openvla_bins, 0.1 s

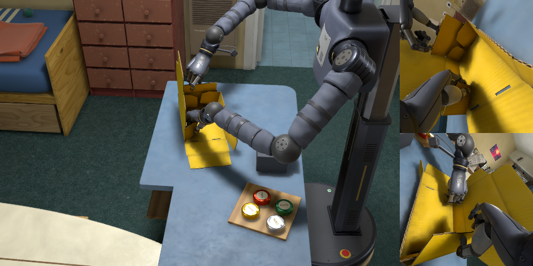R -17 -184 1974, -25 76 60, -39 49 -78, 29, tips 17 16 107, 16 77 107, 6 44 74, -10 40 66, -22 39 59. L -20 0 1917, -33 73 60, 21 67 -71, 0, tips 20 -59 121, 19 -74 125, 3 -57 129, -11 -51 119, -22 -86 109. Base. Camera 1236, -2 -77 -63

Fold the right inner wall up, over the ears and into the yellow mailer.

127 121 136 128 128 128 79 128 128 128 128 128 128 128 128 128 128 128 128 128 128 128 128 128 128 128 128 128 0 128 128 128 128 128 128 128 128 128 128 128 128 128 128 128 128 128 128
